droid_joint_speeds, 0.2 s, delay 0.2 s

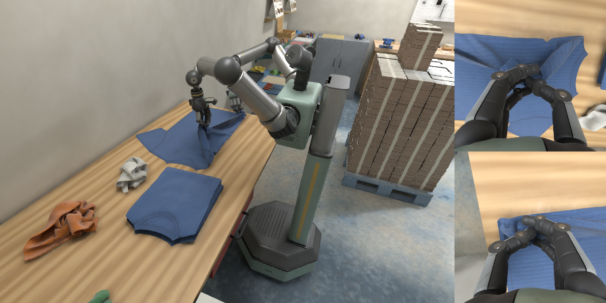R joints 131 34 -125 109 -75 49 67, 421 -191 937, -36 6 -93, 2 100 6, 0, tips 0 1 139, 23 -4 140, 0 17 148, -23 7 145. L joints 145 30 -133 104 -75 52 60, 465 216 1012, -20 -2 -98, -1 100 -2, 0, tips 0 1 141, 23 6 140, 0 -15 148, -23 -1 143. Torso joints 596. Base. Camera -92 1263 1635, 31 -77 -55, -92 -39 3

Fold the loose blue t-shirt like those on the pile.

[-0.13, -0.34, -0.30, -0.43, -0.02, 0.35, -0.34, 1.00, 0.000, 0.000, 0.000, 0.000, 0.000, 0.000, 0.000, 0.000, 0.000, 0.000, 0.000, 0.000, -0.31, -0.27, -0.21, -0.50, 0.04, 0.15, -0.30, 1.00, 0.000, 0.000, 0.000, 0.000, 0.000, 0.000, 0.000, 0.000, 0.000, 0.000, 0.000, 0.000, 0.004, 0.000, 0.000, 0.00]
